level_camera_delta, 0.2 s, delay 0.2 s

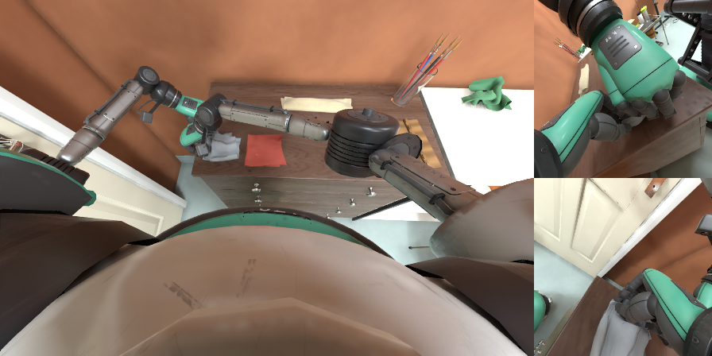R -225 536 312, 5 100 0, -100 5 7, 0, tips 15 37 124, 21 50 125, 4 49 125, -12 46 121, -27 49 109. L -218 536 405, 6 100 -1, -100 6 8, 0, tips 16 -40 125, 22 -55 127, 5 -45 125, -13 -47 122, -28 -49 110. Base. Head 6 66. Camera 720, 0 92 38, 100 0 0

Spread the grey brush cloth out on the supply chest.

R491507501500500500500t502510497i499493498m501498499r500501500l500501500 L491507501500500500500t500486495i499510497m500502499r500500500l500500500 B500500500
